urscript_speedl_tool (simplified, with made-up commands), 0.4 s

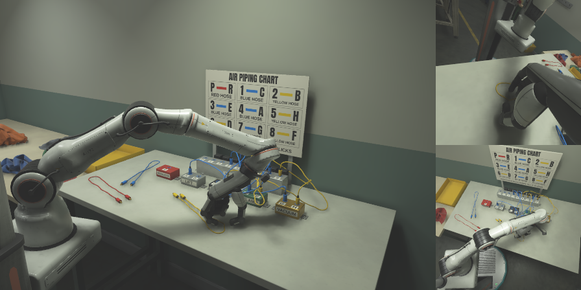R 29 594 968, 0 100 -8, -100 0 -2, 19, tips 24 38 155, 24 95 156, 9 61 105, -14 57 94, -30 55 85. Base. Camera 596, 0 30 95, 100 -1 0

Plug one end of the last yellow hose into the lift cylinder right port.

speedl(in_tool([0.004, 0.000, -0.049, 0.00, 0.00, 0.00]), a=5)
rq_move(219)
set_thumb([0.000, 0.000, 0.000])
set_index([0.000, 0.000, 0.000])
set_middle([0.000, 0.000, 0.000])
set_ring([0.000, 0.000, 0.000])
set_little([0.000, 0.000, 0.000])
set_base([0.000, 0.000, 0.000])
